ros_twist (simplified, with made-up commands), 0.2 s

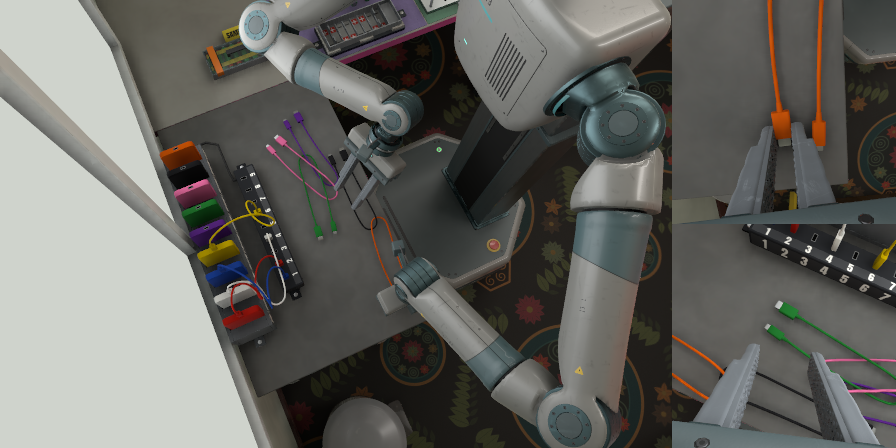R 410 26 108, 47 13 -87, 28 -96 0, 49. L 396 286 13, 0 0 -100, -100 -2 0, 16. Base. Camera 609 388 1226, -12 -27 -96, -91 42 0

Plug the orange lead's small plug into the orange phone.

right_twist: {linear: {x: 0.036, y: 0.002, z: 0.037}, angular: {x: -0.05, y: 0.13, z: -0.66}}
right_gripper: {position: 0.060}
left_twist: {linear: {x: 0.000, y: 0.000, z: 0.000}, angular: {x: 0.00, y: 0.00, z: 0.00}}
left_gripper: {position: 0.000}
cmd_vel: {linear: {x: 0.000, y: 0.000}, angular: {z: 0.00}}
